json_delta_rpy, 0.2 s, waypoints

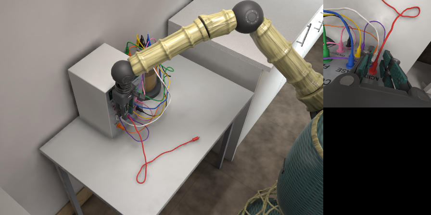R 860 -4 196, 5 -2 -100, 31 95 0, 26. Base. Camera 456 805 1283, 19 -62 -76, -95 -31 2

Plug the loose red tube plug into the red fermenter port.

{"arm": {"position": {"x": -5.6, "y": 1.5, "z": 17.2}}}
